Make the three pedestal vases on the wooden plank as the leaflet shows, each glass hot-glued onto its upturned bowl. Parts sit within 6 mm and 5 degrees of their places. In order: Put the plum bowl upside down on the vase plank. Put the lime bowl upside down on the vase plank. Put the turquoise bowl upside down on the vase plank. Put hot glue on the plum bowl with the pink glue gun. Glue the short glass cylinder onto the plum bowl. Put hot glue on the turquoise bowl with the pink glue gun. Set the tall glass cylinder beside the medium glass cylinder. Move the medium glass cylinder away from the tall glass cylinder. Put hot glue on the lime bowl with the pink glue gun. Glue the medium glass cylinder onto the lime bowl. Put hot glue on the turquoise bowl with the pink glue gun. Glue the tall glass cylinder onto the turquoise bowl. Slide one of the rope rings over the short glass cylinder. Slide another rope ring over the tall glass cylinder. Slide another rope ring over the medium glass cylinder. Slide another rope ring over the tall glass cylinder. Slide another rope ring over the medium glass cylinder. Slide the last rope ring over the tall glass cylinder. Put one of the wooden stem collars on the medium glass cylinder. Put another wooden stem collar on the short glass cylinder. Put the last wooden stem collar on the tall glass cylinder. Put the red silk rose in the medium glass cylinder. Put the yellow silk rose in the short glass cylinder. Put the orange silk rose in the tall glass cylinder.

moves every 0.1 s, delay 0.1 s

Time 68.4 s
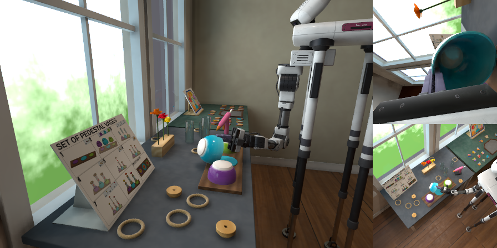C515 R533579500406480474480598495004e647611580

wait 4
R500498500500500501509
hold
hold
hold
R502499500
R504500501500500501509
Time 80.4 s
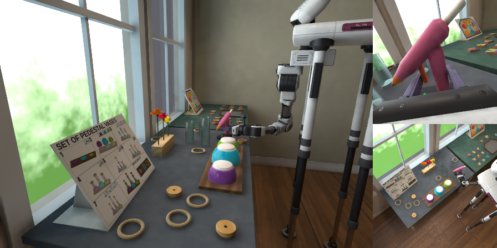C515 R562596609431507572572500569056e671596624

hold
R500500500500500500497
hold
hold
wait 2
R500497500
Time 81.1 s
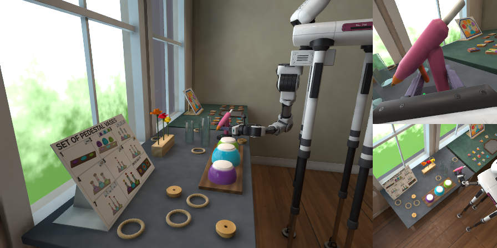C515 R562596609431507572572500569051e671596624

R500493500
R500485500
R500479500500501500500
R500476501500505500500
R500477503500509501500
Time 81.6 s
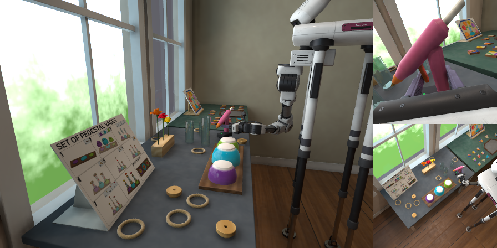C515 R562591609432507573573500569052e671597623

R500483503500513501500e480516475
R499489503500515500500
R498494502500512500500
R498497502500509500500
hold
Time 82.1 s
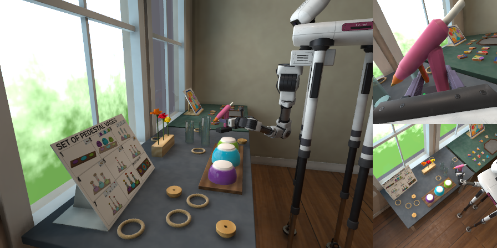C515 R561583611448507585585500552052e662605610

hold
hold
B496502500
B487505500
B473510500
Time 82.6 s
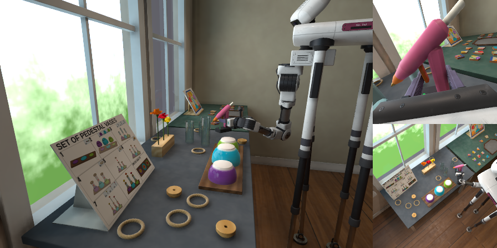C515 R561583610451508587587500549052e661606607

B459515501
R502498499 B449518501
B443520501
B443520500
B446519500
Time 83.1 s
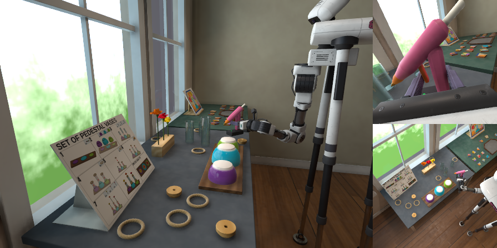C515 R579583591451508587587500549052e676606590

B454517501
B465513501
B480507500
hold
hold
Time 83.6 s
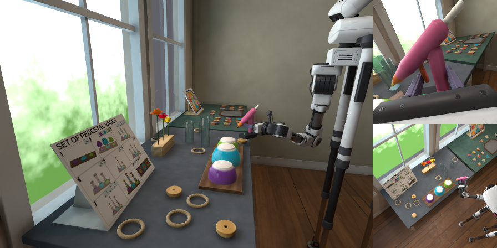C515 R593583576451507587587500549052e692606574

hold
hold
hold
hold
hold
R497495495500500499500
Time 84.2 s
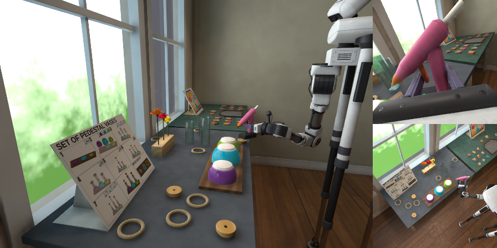C515 R592583577451508587587500549052e692606574

R492489489500500498500
R484481479501501497500
R478474470501501495500
R472470459500501493500
R469471451500500492500
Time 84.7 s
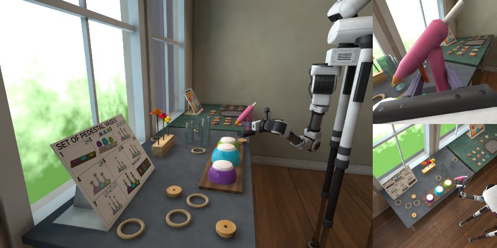C515 R586576569452509587588495548052e683610560

R466476444501500492500
R466482441501500492500
R466487440500500492500e467480433
R467490439500499491500e471475438
R469490437500499491500e473471443
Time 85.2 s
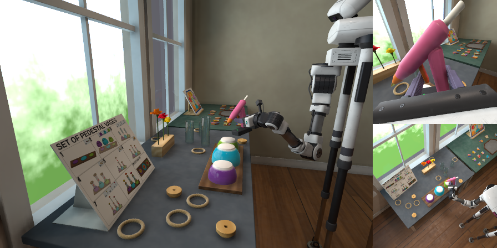C515 R569566541456516588586481547052e663606522

R472490436500499492500e474468449
R476491435500499492500
R480495435500499491500
R484503436500499491500
R487514440500499492500
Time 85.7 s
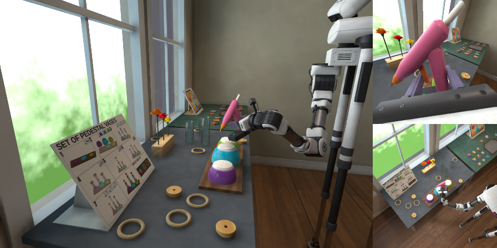C515 R556562507459523588582467547051e650588495

R492523447500499493500
R496528457499499494500e494478482
R499525470499500495500e497484487
R500518482499500497500
R500508492
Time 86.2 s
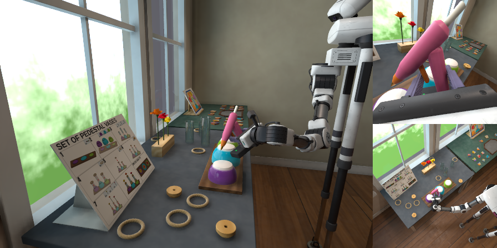C515 R552572482461528588577457548051e644575484

hold
R500500500
hold
hold
hold
hold
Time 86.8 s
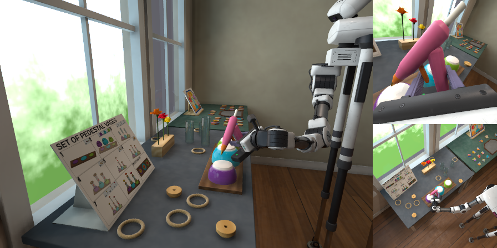C515 R552575480462529588576456548051e644574483

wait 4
R500500500500500500497
hold
R500502500
R500503500
R500504500500500500497
R500503499
R501504499500500500497
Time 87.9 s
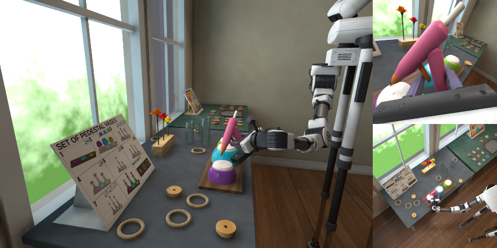C515 R552576480462529587576456548048e644574483

R501504499
R500504499
R500503499
R500504500
R501504500
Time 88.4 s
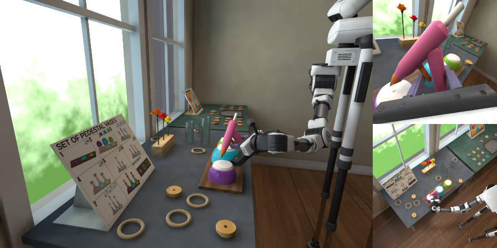C515 R552579479462530587576456548047e644575483

R501503499
R502502498
R502502498
R503501498
R504500497
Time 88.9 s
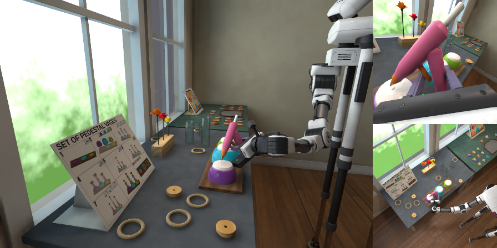C515 R552581479462530587576456548047e644575484

R504499497
R504499498
R504499500
R505499500
R505499501
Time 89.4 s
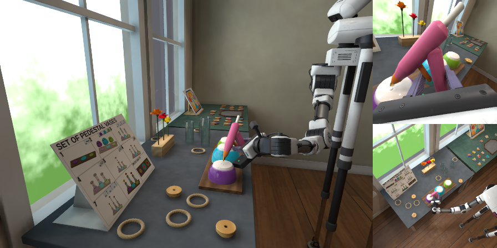C515 R554581478462530587576456548047e646576484

R505499501
R504499502
R504499502
R503499503
R503500503
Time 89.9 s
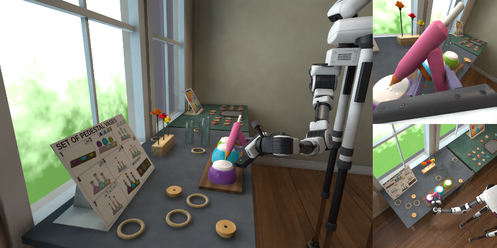C515 R557580479462530587576456548047e647578484

R502500504
R501499504
R501499505
R500499505
R499499504
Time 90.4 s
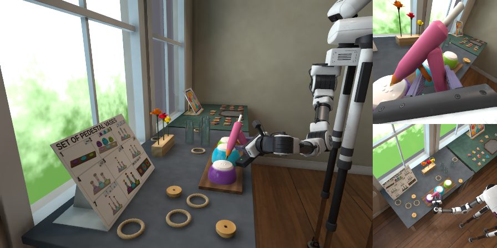C515 R557580481462530587576456548047e648580486

R499499504
R499500504
R498500503
R497499503
R496499502
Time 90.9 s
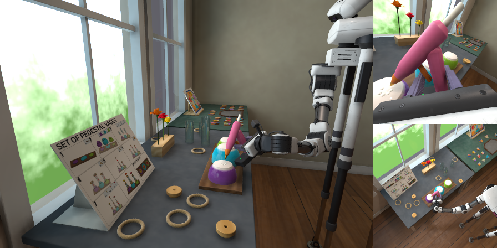C515 R557581483462530587576456548047e648581487

R497499502
R498499501
R499499501
hold
hold
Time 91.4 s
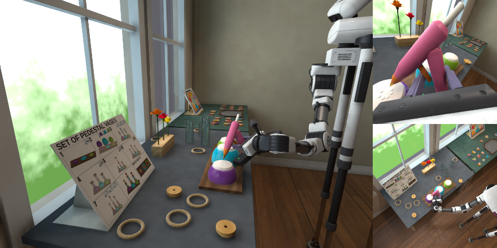C515 R555581484462530587576456548047e648580487

R500499500500500500496
R499499500500500500509
R498499499
R497499499
R496499499
R496499499500500500509
R496499498
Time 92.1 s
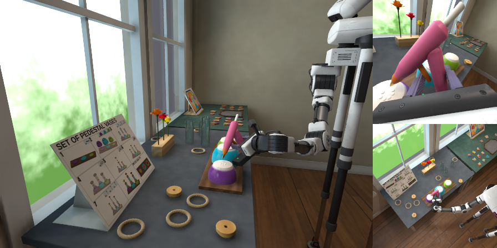C515 R554580484462530588576456548047e647579486

R496500498500499500509
R497500497
R498499497501500500509
R500496496
R502492498500500500509
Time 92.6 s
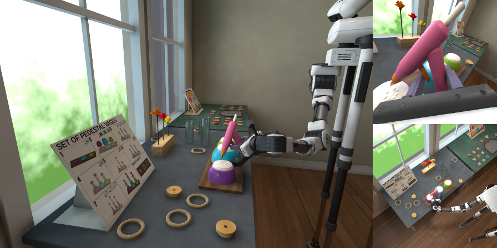C515 R552581483461529587576456548049e645578486

R506482505499500501500e507502499
R510473517500500502500e511509503
R513464537500501505500e514520513
R515462557501501508500e514529524
R515467575501501512500e515536535
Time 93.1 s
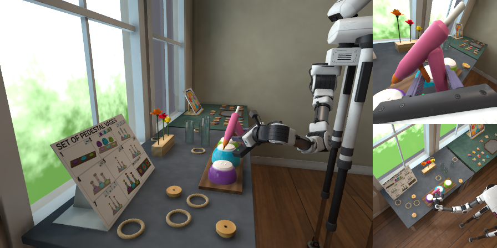C515 R556570489460529587577459548049e649581487

R515476586501501514500e515538544
R512487594501501516500e516538552
R509495597501500516500e517535556
R506502599500500516509e518531559
R505506598500500516500e520525559
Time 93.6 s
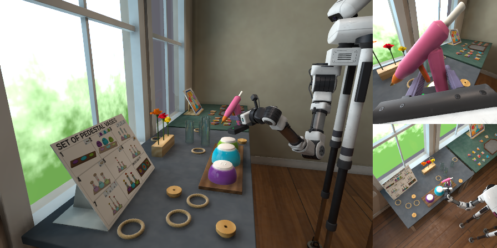C515 R562559534455518587585479548049e657600511

R503514595500500514500
R502524591500499511500
R501537588500499508500
R501547583500499504509
R501552571
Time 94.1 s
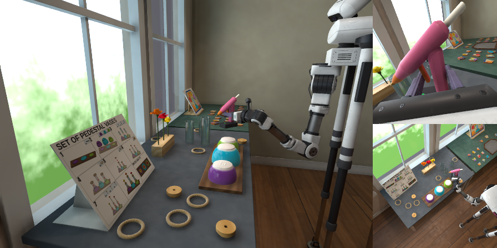C515 R563568582451507587587499549050e669610541

R501552557500500500509
R501547538
R500539521499500500509
R500528508
R500518502500500500509
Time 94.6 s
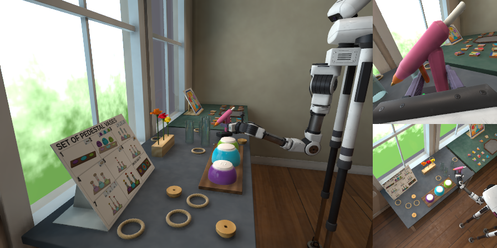C515 R563592608450507586587500550051e679610553

R500509500
R500506500
R500505500
hold
hold
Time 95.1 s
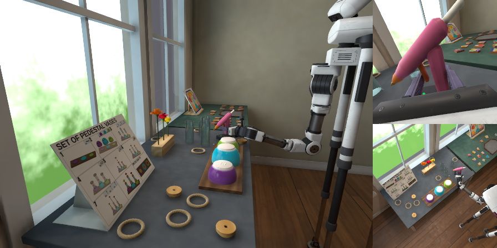C515 R563596609450506586587500550051e681610554

hold
R499503500499501500518
hold
hold
hold
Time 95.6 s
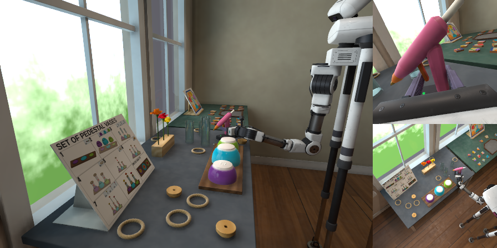C515 R563597609451507587587500549051e680610554

hold
hold
R502500497e503500506
R505500492
R508495483499500499500
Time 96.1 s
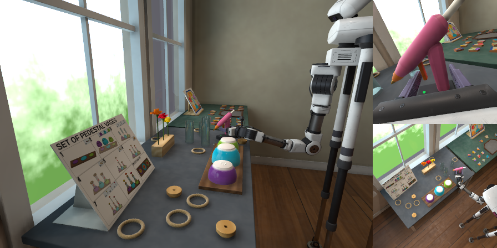C515 R564597608451507587587500549069e681610555

R512487474496501499500
R510473465491503499500
R506457462485507499500
R499446464481509499500
R494443470480510499500
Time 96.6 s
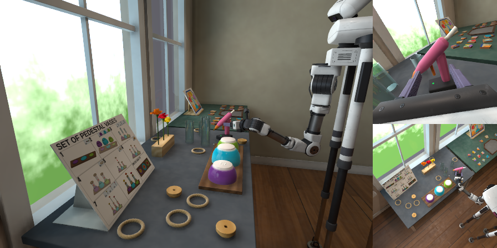C515 R568584592456521587590506543069e677611551

R491444475481510498500
R485449480481510498500
R478455484481511498500
R473459489481512498500
R465468505480514498500
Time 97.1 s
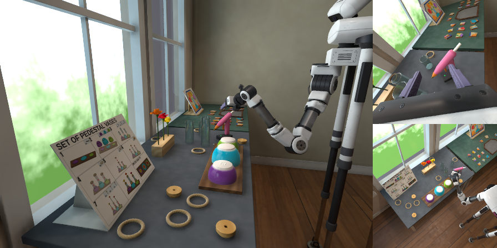C515 R560558581474553581597514522069e639595517

R456479524478516498500
R454497547477517497500e433426521
R458515562477518496500e443433542
R464533567479517496500e457447557
R469544566483515496500e469458565
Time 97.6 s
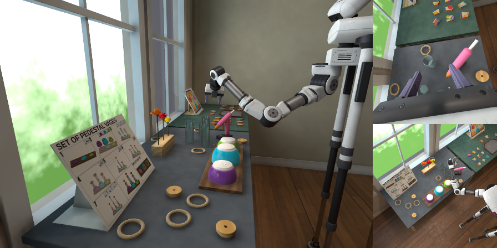C515 R539555600501582557599509486069e603558519

R474549560487511497500
R478548553491508498500
R484538539495504500500
R489526525
R494515512
